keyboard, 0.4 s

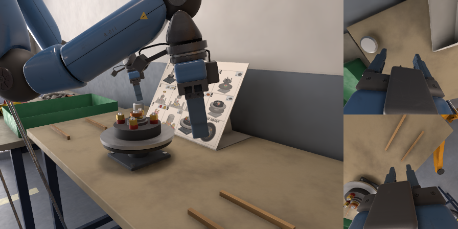R 48 154 470, 16 99 0, -6 1 -100, 31. L -162 251 1255, 17 99 2, 18 -1 -98, 75. Base. Camera 341, -1 26 96, 100 2 0

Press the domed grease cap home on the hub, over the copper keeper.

L> a9 f19 w82 q13 l2
